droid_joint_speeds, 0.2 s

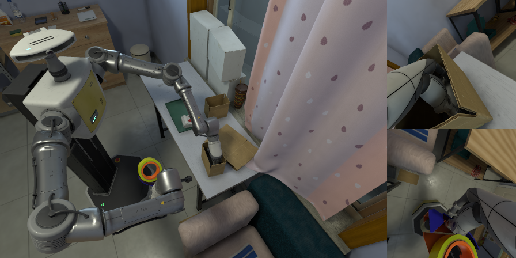R joints 78 81 -91 97 -65 86 -72, 474 -318 1002, -37 68 -63, -15 -72 -68, 0, tips 17 43 133, 25 56 135, 6 57 134, -11 55 131. L joints 78 20 -96 65 101 -27 -18, 723 -63 803, 1 1 -100, -35 94 0, 56, tips 10 -2 136, 16 -100 137, 6 -47 78, -11 -44 70. Torso joints 747. Base. Camera 656 -672 1881, -5 61 -79, 100 7 0

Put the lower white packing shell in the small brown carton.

[0.00, 0.00, 0.00, 0.00, 0.00, 0.00, 0.00, 1.00, 0.000, 0.000, 0.000, 0.000, 0.000, 0.000, 0.000, 0.000, 0.000, 0.000, 0.000, 0.000, 0.00, 0.00, 0.00, 0.00, 0.00, 0.00, 0.00, 0.41, 0.000, -0.023, 0.003, 0.000, 0.022, 0.003, 0.000, 0.000, 0.000, 0.000, 0.000, -0.006, 0.000, 0.000, 0.000, 0.00]
